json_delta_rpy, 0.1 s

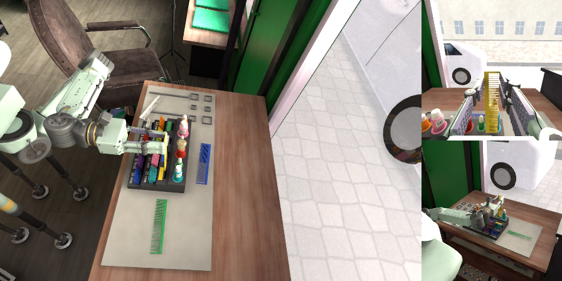R 697 -76 265, 100 1 0, 1 -100 0, 29. Base. Camera 767 -429 798, 11 57 -81, 99 4 16

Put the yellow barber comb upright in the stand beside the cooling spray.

{"arm": {"position": {"x": 0.0, "y": 0.0, "z": -8.9}, "grip": 0.19}}
